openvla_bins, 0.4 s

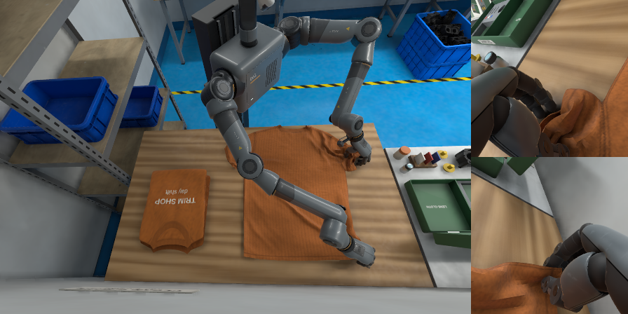R 472 370 816, 28 55 79, 85 24 -47, 0, tips 18 48 119, 25 59 125, 6 56 124, -13 53 121. L 561 8 1018, 2 45 90, -84 -48 26, 46, tips 17 -16 124, 26 -77 124, 6 -79 124, -15 -77 121. Base. Camera 957, -8 -48 -87

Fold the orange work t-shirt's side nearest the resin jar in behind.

128 128 128 128 128 128 0 128 128 128 128 128 128 128 128 128 128 128 128 129 130 129 124 132 127 26 129 113 125 127 138 127 128 135 127 128 132 128 128 128 128
